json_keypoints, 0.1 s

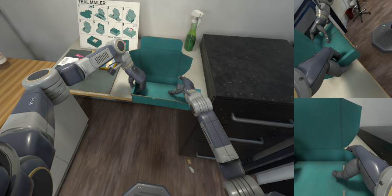R 633 -68 919, 42 56 -71, 90 -34 27, 65, tips 28 8 124, 21 89 125, 4 87 125, -12 83 122, -27 87 110. L 587 137 921, 2 14 -99, 16 98 14, 6, tips 15 -37 124, 19 -59 125, 4 -58 123, -12 -57 120, -28 -58 109. Base. Head 8 52. Camera 106 10 1475, 61 9 -79, 14 -99 0
{"right": {"points": [581.8, -134.5, 1004.5, 594.4, -53.3, 907.2, 671.0, -82.1, 930.3], "thumb": [28.1, 8.0, 124.2], "index": [20.9, 88.8, 125.0], "middle": [4.2, 87.0, 125.0], "ring": [-12.5, 83.2, 121.9], "little": [-27.0, 86.8, 109.9]}, "left": {"points": [583.8, 120.4, 1040.2, 588.6, 149.9, 923.2, 584.5, 124.0, 919.5], "thumb": [15.3, -37.1, 123.7], "index": [19.2, -59.3, 124.8], "middle": [4.4, -58.0, 123.0], "ring": [-12.3, -56.5, 120.3], "little": [-27.6, -57.7, 109.2]}, "base": [0.0, 0.0, 0.000], "head": [0.139, 0.906]}

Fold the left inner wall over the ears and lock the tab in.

{"right": {"points": [582.7, -133.8, 996.2, 594.1, -54.4, 896.9, 672.5, -83.3, 920.9], "thumb": [15.0, 5.8, 124.5], "index": [21.0, 87.7, 125.1], "middle": [4.2, 86.9, 125.0], "ring": [-12.5, 83.1, 121.9], "little": [-27.9, 90.2, 108.4]}, "left": {"points": [584.6, 121.4, 1036.7, 589.6, 153.5, 920.1, 584.6, 122.3, 915.6], "thumb": [15.3, -33.7, 123.7], "index": [19.3, -62.8, 124.8], "middle": [4.4, -61.6, 123.2], "ring": [-12.3, -61.1, 120.3], "little": [-27.6, -62.4, 109.1]}, "head": [0.137, 0.906]}
